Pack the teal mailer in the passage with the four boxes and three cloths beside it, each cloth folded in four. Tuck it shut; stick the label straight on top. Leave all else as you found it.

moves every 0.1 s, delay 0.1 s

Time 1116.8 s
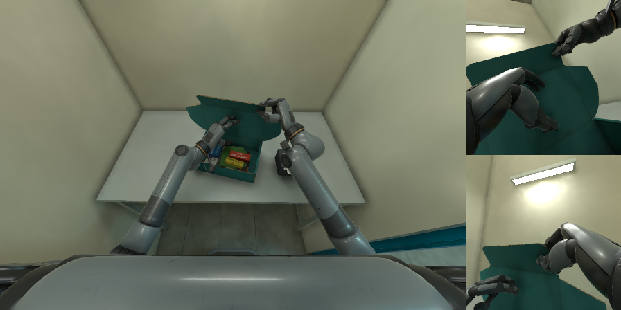C554 R525589367426533559514423562000t519538623i524553626m506549624r486543557e586617245 L501623369567545559476588460080t517501623i528405625m506404624r487460567e432621250 E500554

hold
hold
hold
hold
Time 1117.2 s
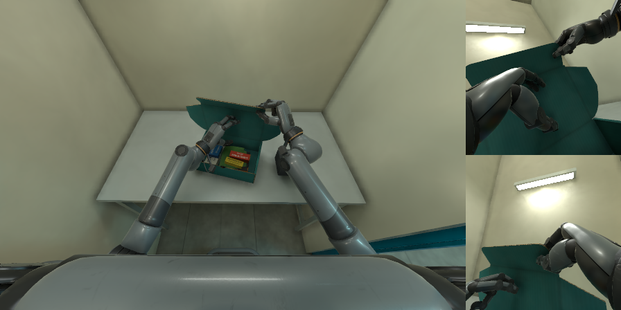C554 R525590367427530561514419557000t518539623i524553626m506550624r486543557e587617244 L501623369567545559476588460080t517501623i528405625m506404624r487460567e432621250 E500554

hold
hold
hold
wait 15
R501511503499500499500 L485501497495500500500t500498501m500502501
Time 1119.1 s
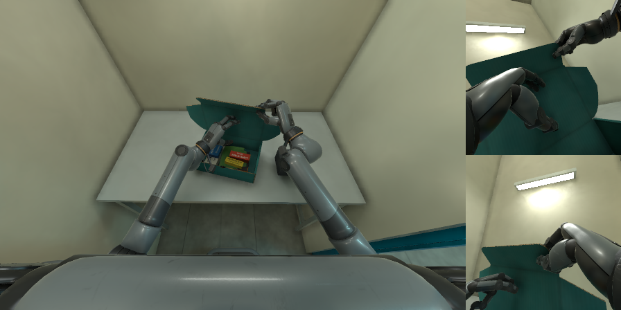C554 R525590367427530561514419557000t518539623i524553626m506550624r486543557e587617244 L501623369567545559476588460080t517501623i528405625m506404624r487460567e432621250 E500554

R501512502501500499500 L470501493490500499500t500492501i499506500m500507501
L463500492489501499500t500487500i499511500m500512500
R501511502500500499500 L463499494489501499500t500490500i499511500m500512500
R501511503500500499500 L465497499487501499500t500496500i500504500m500502500
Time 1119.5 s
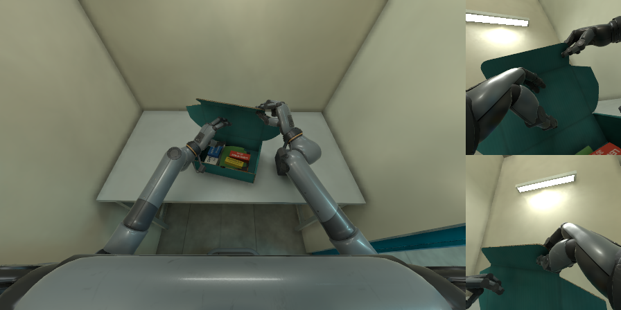C554 R525591366427529562514417555000t518539623i524553626m506550625r486543557e587617244 L491623366567551554477584450067t517494624i527410625m506411625r487460567e421619247 E500554

R502511504500500499500 L465496504485501498500t500497500i500502500m500503500r500500499
R501511504 L465494507485501498500t500501500i500501500m500503500r500501500
R501512503500500499500 L465493509485501498500t500498500i500504500m500505500
R501512503500500498500 L465493509485501499500t500501500i500500499m500501500r500500501
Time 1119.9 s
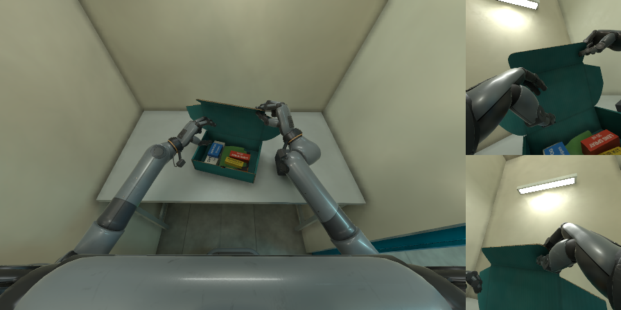C554 R525591366427528562513416553000t518539623i524553626m506550625r486543557e588616244 L475621365569559542478572435056t517489624i527416625m506417625r487460566e409613246 E500554

R502512504500501498500 L465493509485501499500t500493499i500503499m500503499r500499499
R502511504 L465493511485501499500t500499500i500502500m500501500r500499500
R501511503499500499500 L467494513485501499500t500497500m500503500
R502511503500500499500m500484490 L471494515486501499500t500501500m500499500
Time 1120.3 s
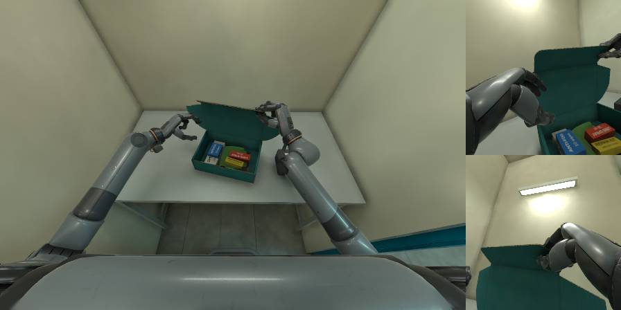C554 R525591366427527563512414550000t518539623i524553626m506551625r486543557e588616244 L459618368571565527478557420049t517486624i527419624m506421624r487459566e400606251 E500554

R502511504500500499500 L474493517487501498500m500499500
R502511504500500499500 L475493519487501499500
L476493520487500499500
R502512503499500499500 L477493520487500499500
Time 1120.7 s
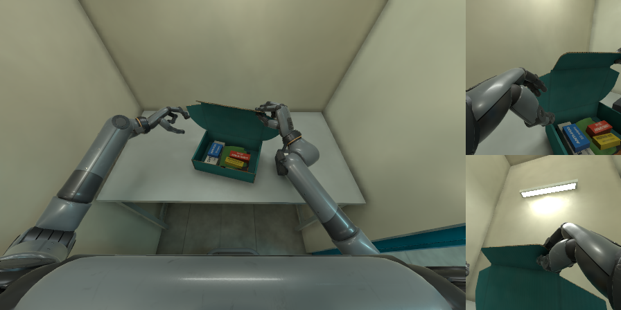C554 R525592366427525564512413548000t518539623i524553626m506551625r486543557e589616244 L447615373573567512478540411050t517486624i527420625m506420624r487459567e396600259 E500554

R502512503500500499500 L478495521487501499500
L482495522487501499500
R502511504499500499500 L488494524487501499500
R502511504500500499500 L499495527489500500500
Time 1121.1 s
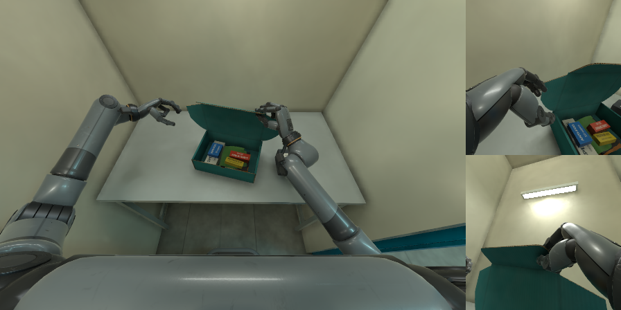C554 R525592366427524564511412546000t518539623i524553626m506551625r486543557e590616244 L437612381575566498478522405050t517487624i527420625m506420625r487459567e396592271 E500554

R502511503 L509495531492500500500
R502511503500500499500 L517496532493500500500
L520496532493500500500
L515498521
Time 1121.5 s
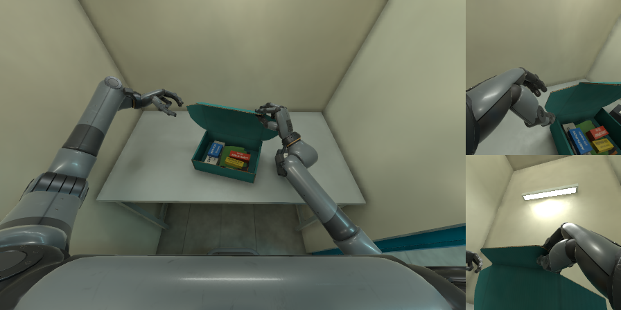C554 R524593365427523565511411543000t518539623i524553626m506551625r486543557e591615244 L439609392576564489477509403050t517487624i527420625m506420625r487459567e402585286 E500554

hold
L500501502
Rt504527487i498481492m500482489 L499501501500500500500
L501501502
